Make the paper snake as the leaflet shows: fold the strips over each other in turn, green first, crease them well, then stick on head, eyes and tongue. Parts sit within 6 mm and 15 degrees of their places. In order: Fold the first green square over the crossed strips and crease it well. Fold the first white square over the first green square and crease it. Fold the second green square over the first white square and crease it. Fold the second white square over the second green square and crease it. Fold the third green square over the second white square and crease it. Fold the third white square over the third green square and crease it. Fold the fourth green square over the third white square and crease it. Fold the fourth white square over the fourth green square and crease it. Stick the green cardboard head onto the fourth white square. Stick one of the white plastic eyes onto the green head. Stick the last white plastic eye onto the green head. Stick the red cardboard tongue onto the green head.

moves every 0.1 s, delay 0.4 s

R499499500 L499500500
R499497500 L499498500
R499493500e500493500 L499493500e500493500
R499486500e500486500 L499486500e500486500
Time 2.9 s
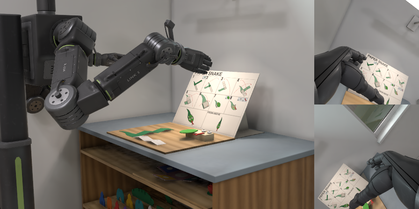C509 R529512558508511599596526490081t513490603i518589604m503590605r489590602l476588586e440542501 L462518698589523461457515411081t513510603i518411604m503411605r489410602l476412586e357561682

R499478500e500479500 L499478500e500478500
R498471500e501474499 L498471500e502474502
R498468500e502472499 L498468500e503473503
R499469500e502472499 L499469500e502473502
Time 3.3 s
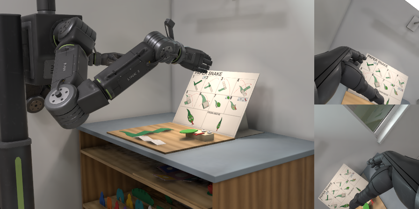C509 R529510558508511599596526490081t513490603i518589604m503590605r489590602l476588586e440541501 L463517698589523461457515411081t513510603i518411604m503411605r489410602l476412586e357560682

R499470500e501472500 L499470500e502473502
R499473500e500473500 L499473500e500473500
R499473500e500474500 L499474500e499473500
R499473500e500474500 L499474500e499474499
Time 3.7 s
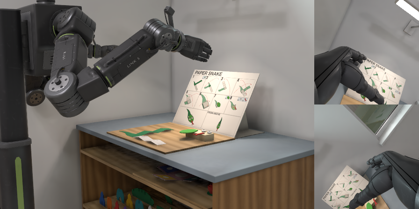C509 R529501558508511599596526490081t513490603i518589604m503590605r489590602l476588586e441533501 L462507698589523461457515411081t513510603i518411604m503411605r489410602l476412586e357553682

R499473500e500474500 L499473500e500473499
R499472500e500473500 L499472500e500473500
R499472500e500473500 L499472500e500473500
R499473500e500473500 L499473500e499473500
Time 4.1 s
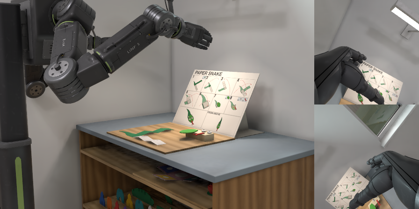C509 R529493558508511599596526490081t513490603i518589604m503590605r489590602l476588586e441524501 L462499698589523461457515411081t513510603i518411604m503411605r489410602l476412586e358543683

R498473500e500473500 L499473500e500473500
R498474500e499474500 L498474500e499474499
R498477500e498475501 L498478500e497475497
R499483500e497480502 L498484500e496479495
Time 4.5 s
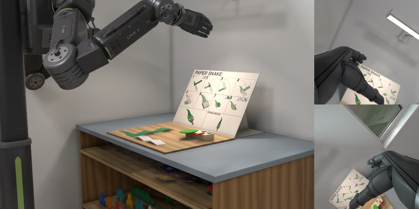C509 R529483558508511599596526490081t513490603i518589604m503590605r489590602l476588586e441515501 L463489698589523461457515411081t513510603i518411604m503411605r489410602l476412586e358534683

hold
hold
hold
hold
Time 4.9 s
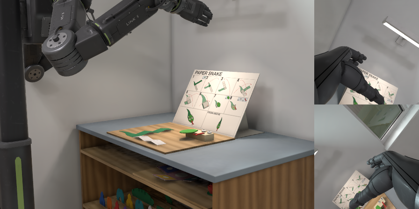C509 R529475558508511599596526490081t513490603i518589604m503590605r489590602l476588586e441506501 L462481698589523461457515411081t513510603i518411604m503411605r489410602l476412586e357526682

Lt501500500i500499500
Lt520487502i501492497m500496499r500499500
L499499500t544462495i502484491m500486497r499492497l499498499
Lt548438479i504471480m500471489r498483492l496496497
Lt524426464i504474479m500472487r497479489l493490492
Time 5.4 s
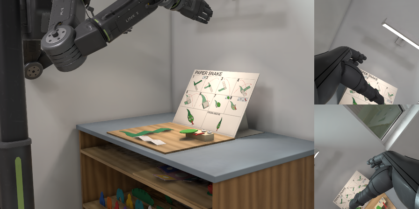C509 R529473558508511599596526490081t513490603i518589604m503590605r489590602l476588586e440503502 L462480698589523461457515411081t513510603i518411604m503411605r489410602l476412586e357522681

Lt494438465i503484486m500480487r497479485l491485485
Lm500491492l494489489
Li500497497m500494494r499492492
Lt491494498r499496496l499497496
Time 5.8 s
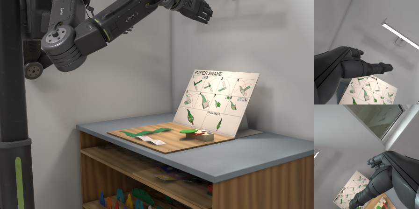C509 R529473558508511599596526490081t513490603i518589604m503590605r489590602l476588586e440503501 L462479698589523461457515411062t563464593i520390592m503388599r488397597l474410585e357522681

Rt501500500i500501500 Li500498498l499498497
Rt520513502i501508497m500504499r500501500 Lm501499499
Rt544538495i502516491m500514497r499508497l499502499 Lt498499499l499498497
Rt548562479i504529480m500529489r498517492l496504497 Lt499499499
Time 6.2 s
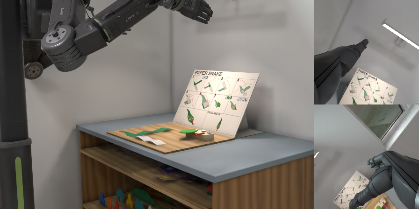C509 R529473558508511599596526490081t513490603i518589604m503590605r489590602l476588586e440503501 L463479698589523461457515411026t551416564i522380582m503373587r486380583l467400575e357522681

Rt524574464i504526479m500528487r496526484l493510492
Rt494562465i503516486m500520488l491515485
Rm500509492l494511489
Ri500503497m501506493r499506494
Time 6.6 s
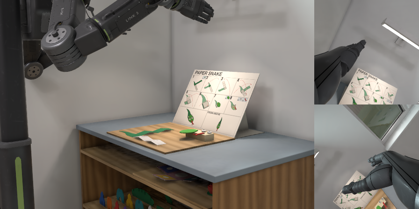C509 R529473558508511599596526490075t546512603i519599600m503600604r489595601l476589585e440503501 L463479698589523461457515411025t546413563i522378580m504372586r485378582l467399575e357522681

Rt491506498l499503496 Lt501500500
Ri500502498m500503497r500503497l499502497 Lt507505501i500501501m499510509r501506506l502502502
Lt503505502m499512511r503511511l505508508
Rt498501499i500501498l499502497 Lt503505503m499513510r503512510
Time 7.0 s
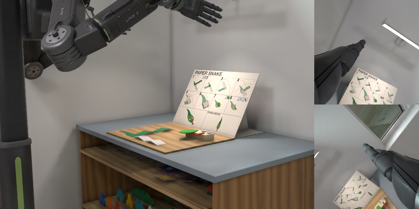C509 R529473558508511599596526490027t553583565i522620583m503625589r485618586l468600575e440503501 L463479698589523461457515411025t547413563i522378580m504372586r485378582l467399575e357522681

Rt499501499 Lt503504504m499514509r502513509l500511508
Ri500499501r500500499 Lt504502503m499514508r499514508l495512507
Lt503503503m498515507r496514507l495513506
Rr500500499 Lt502504503m499515506r496515506l496513505
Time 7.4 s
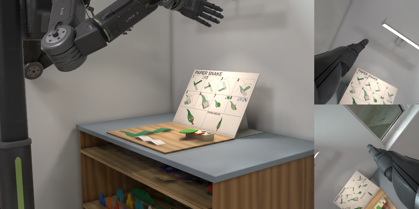C509 R529473558508511599596526490026t547587564i522621581m504629585r485622582l467601575e440503501 L463479698589523461457515411024t552418564i522379581m503382595r487386590l470405581e357522681

Lt500507505m501515505r498515505l497514504
Rt501500500 Lt498508505m502516503r500515504l499513503
Rr500500501 Lt497508505m502516502r502515503l502513502
Lt496507502m501516501r502515501l504512501
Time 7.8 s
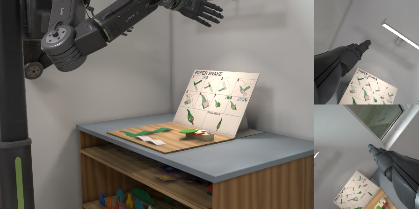C509 R529473558508511599596526490025t547587563i522621581m503629585r485622581l467601575e440503501 L463479698589523461457515411018t555421568i522379581m502400605r485404600l467420589e357522681

Rt499500500 Lt494503498m500515500r502515500l504512500
Lt492500496m500515499r502515499l504512499
Lt491498495m500515498r502514498l504512498
Lt493498496m500515497r502514497l504511497
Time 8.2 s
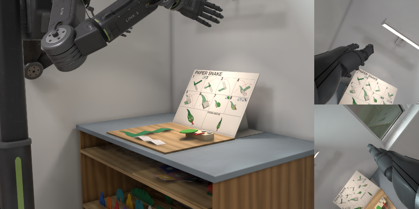C509 R529473558508511599596526490025t547587563i522620582m503629585r485622581l467601574e440503501 L463479698589523461457515411017t552429574i522379581m503420609r485423605l466437593e357522681

Lm500514496r502514496l505511496
Lt497499499m500514495r502513495l505510496
L498499500t498500500m501513494r502513494l504509495
Lm501513493r502512493l503509494
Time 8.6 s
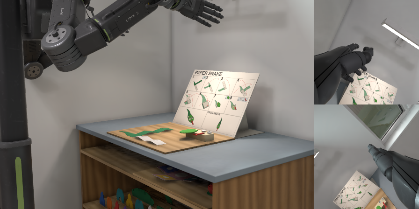C509 R529473558508511599596526490025t546587563i522620582m503629585r485622582l467601574e440503501 L463479698589523461457515411008t543430570i522379581m504439608r488442604l470452592e357522681

Lm500512492r501511492l503508494
Lm500511491r501511492l503508493
Rl500502498 Lt501500499m500510490r501510491l503508492
Lt501499499m500509490r501509490l503506493
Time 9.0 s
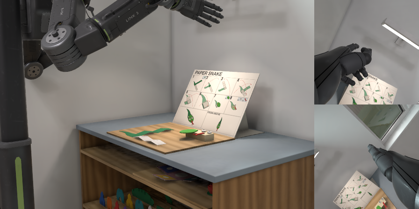C509 R529473558508511599596526490025t546587563i522620582m503629585r485622582l467601574e440503501 L462479698589523461457515411000t539429569i522379581m504457601r490459597l477464586e357522681

Rt502499500m500498503r500498502 Lt502499498m500508489r502508490l501504494
Rt502494502m500488511r502490509l503493507 Lm500506491r501507490l500502495
Rm500488511r503488511l504494507 Lt499501501m500503493r501504492l500501496
Rt502493501m499487510r502488510l502495505 Lt492502505m500501495r500502494l500501496
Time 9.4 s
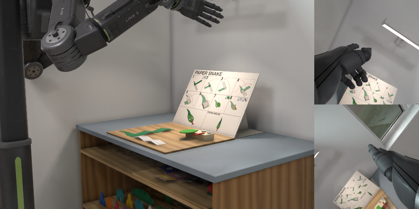C509 R529473558508511599596526490025t546587563i522620582m503629585r485622582l467602573e440503501 L462479698589523461457515411000t539429568i522379581m504471590r492473586l482475577e357522681

Rt502493499m499486509r500487509l499489508 Lt490502506m500500495r500500495l499501495
Rt501493498m498486508r498486508l494488508 Lt490501504m500500496r500500495
Rt497495497m498485507r496485507l495488507 Lt491500502m500499496r500500496l499500496
Rt496497499m500485506r497485506l496487505 Lt493500501m500499496r500499496l499500496
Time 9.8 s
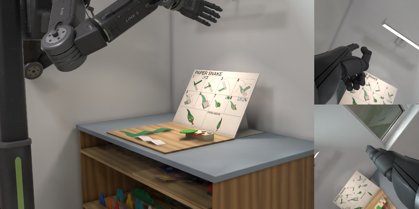C509 R529473558508511599596526490024t548582565i522620582m503618596r487611592l470598578e440503501 L462479698589523461457515411000t540429568i522379581m504478579r493481574l482478570e357522681

Rt496498500m502485505r499485504l497487505 Lt495500500m500499496r500499496l499500496
Rt498498502m502484503r501485503l500487504 Lt497500500m500499496r500499496l500500496
Rt498498503m501484502r502485502l502488503 Lt498500500m500499496r500499496l500499496
Rt498498503m500484501r502485501l504488502 Lm500499496r500499496l500499496
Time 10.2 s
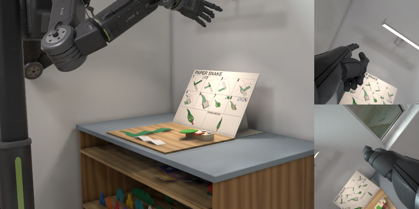C509 R529473558508511599596526490023t547575562i522620582m501600606r485594602l465584587e440503501 L462479698589523461457515411000t527430573i522379581m504478573r493481569l481479565e357522681

Rt498499503m500484500r502485500l504488501 Lm500498496r500498496l500499496
Rt498499502m500484499r502485499l504488500 Lm500498496r500498497l500499496
Rm501485498r502485498l504488499 Lm500498496r500498497l500498497
Rt498500501m501485496r502486497l505489498 Lm500498496r500498497l500498497
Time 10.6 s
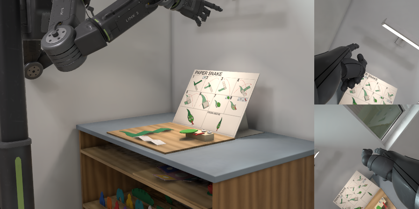C509 R529473558508511599596526490015t543573565i522620582m503580610r486574606l465567592e440503501 L462479698589523461457515411000t523430573i522379581m504476567r493479563l480478559e357522682

Rt498500502m500485495r502486496l505490497 Lm500498497r499498497l500498497
R498499500m500486494r502487495l504490496 Lm500497497r499498497l500498497
R497499500t499499501m500487493r502487494l503491496 Lm500497497r499498497l500498497
Rm500487492r502488493l503491495 Lm500497497r500497497l500498497
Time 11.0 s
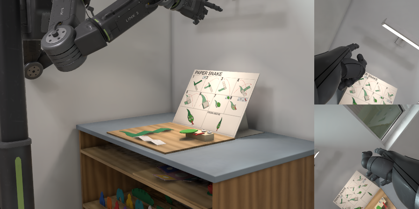C509 R529473558508511599596526490006t541571567i522620582m504560609r488555605l469552592e440503501 L462479698589523461457515411000t522430573i522379581m504474562r493477559l480476554e357522682

R498499500m500488492r502488492l503492494 Lm500497497r500497497l500498497
Rm501489491r501489491l503492494 Lm500497497r500497497l500497497
Rt501501499m501490490r501490490l503492493 Lm500497497r500497497
Rt501501498m500491490r501491490l503492492 Lr500497497l500497498
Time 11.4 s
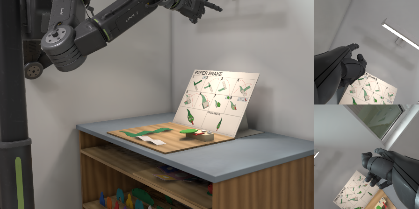C509 R528473558508511599596526490000t539571569i522620582m504541601r491538598l475540587e440503501 L462479698589523461457515411000t522430573i522379581m504470558r492474555l480474550e357522682

R499500501t502501498m500493490r501494492l503493492
R501505502498499499500t502501498m500496492r501497494l502494492 Ll501499499
R504515505495498498500t499499501m500498494r500499495l502496493e503504504
R508531511491497497500t492498505m500499495r500499496l500498494e506509508
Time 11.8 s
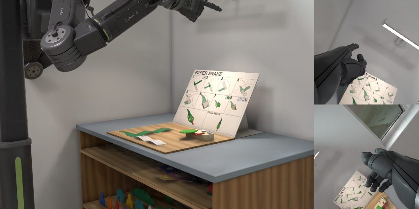C509 R528473558508511599596526490000t539571569i522620582m504529591r492525588l479531581e440503501 L462479698589523461457515411000t522430573i522379581m504467554r492470551l479471547e357522682

R512548519486494496500t490498506m500500495r500500496l500499495e510514513
R513566529480490494500t490499505m500500496r500500496l499500496e514518518
R511581539474485492500t491499502m500501496r500500496l499500496e517520522 L499500501
R506595549469480490500t493500501m500501496r500500496l499500496e520522527
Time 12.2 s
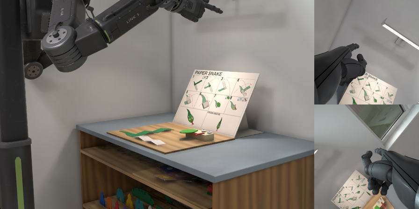C509 R529476559506514599596525490000t540572568i522620582m505522579r493519578l482522569e441503502 L462479698589523461457515411000t522430573i522379581m504466553r492468549l480469545e357522681

R497603559465474488500t495500500m500501496r500501496l500500496e522522530
R488607566462467485500t496500500m500501496r500501496l500501496e524522534
R477606569460460482500m500501496r500501496l500501496e526520536 L498499500
R469602567460455480500m500501496r500501496l500501496e526517537
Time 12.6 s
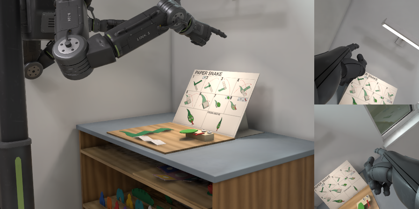C509 R534500569496536593599517498000t527570573i522620582m505522573r493519573l481522563e445509507 L462479698589523461457515411000t522430573i522379581m504466553r492468549l480469545e357522681

R464593561461451478500m500502496r500501496l500501496e526514537
R462582553464449477500m500502496r500501496l500502497e524511535
R464570543467450477500m500502496r500501496l500502497e523508533
R469557532471453479500m500502496r500502496l500502497e520506529
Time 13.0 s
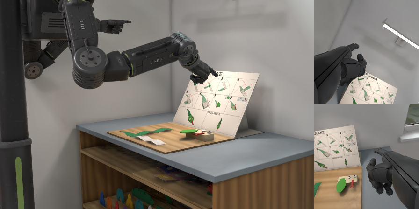C509 R530537590474573563595507531000t522570573i522620582m505524568r493520567l480522558e453517518 L462479698589523461457515411000t522430573i522379581m504466553r492468549l480469545e357522681

R475544523475459481500m500502496r500502496l500502497e517504525
R482532515481467485500m500502497r500502496l500502497e513502520
R488521510487476489500m500503497r499502497l500502497
R493511505493486494500m500503497r499502497l500502497
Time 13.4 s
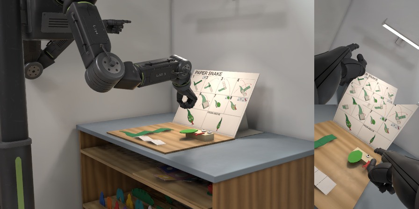C509 R518565606474596511565509576000t522570573i522620582m505526563r493521562l480525553e461521530 L462479698589523461457515411000t522430573i522379581m504466553r492468549l480469545e356522681

Rm500503497r500502497l500503497
R499501500499498499500m500503497r500503497
Rm500503497r500503497l500503498
Rr499503497
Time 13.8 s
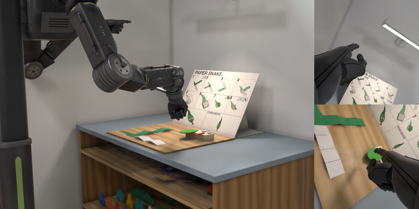C509 R513576610491598482535520591000t522570573i522620582m505529558r493524557l480527549e466522537 L462479698589523461457515411000t522430573i522379581m504466553r492468549l480469545e356522681

Rr499503497
Rr500503497
Rr500502498
R499499499
hold
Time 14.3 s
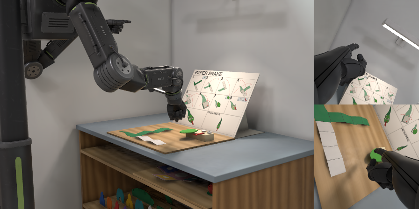C509 R513577611493598480533521592000t522570573i522620582m505534554r492529552l480531546e467522538 L462479698589523461457515411000t522430573i522379581m504466553r492468549l480469545e356522681

hold
L500502499
L505511500503501504500e504502499
L514529501507502510500e509504497
L524552500512505517500e516507495
R500500499 L534578494518509525500e523509492
L541600484524516532500e530511489
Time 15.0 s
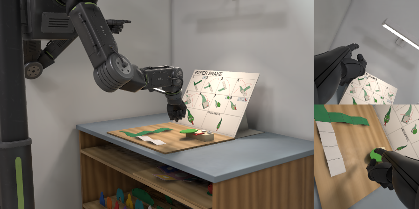C509 R513577611493598480533521592000t522570573i522620582m505534554r492531549l480531546e467522538 L462479698589523461457515411000t522430573i522379581m504466553r492468549l480469545e356522681

L542616468530524537500e536511487
L538626452535534539500e540510485
L529627438537543539500e541509484
L518620431538550537500e542506484
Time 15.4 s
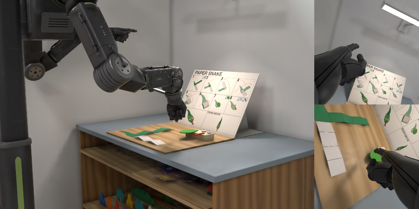C509 R513577611493598480533521592000t522570573i522620582m505534554r492531549l480531546e467522538 L469495698582541461450518415000t522430573i522379581m504466553r492468549l480469545e361524680

L506607431536553533500e540504484
L498589437532553527500e536502486
L492570449526547522500e530500488
L491550462520538516500e524499491
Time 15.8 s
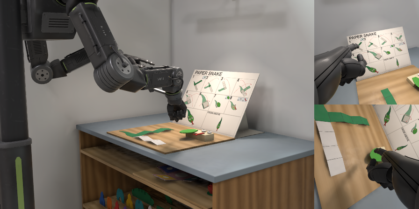C509 R513577610493598480533521592000t522570573i522620582m505534554r492531549l480531546e467522537 L481537685542583464418518446000t522430573i522379581m504466553r492468549l480469545e373528674

L492531477513526510500e516499494
L495515488
hold
hold
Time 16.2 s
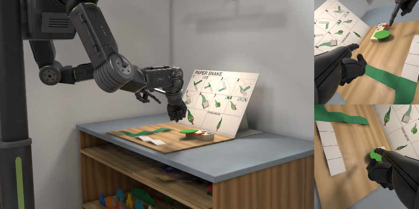C509 R513577610493598480533521592000t522570573i522620582m505534554r492531549l480531546e467522537 L481570664496599490400497505000t522430573i522379581m504466553r492468549l480469545e385529669

hold
L499499500500500500500
hold
B499498503
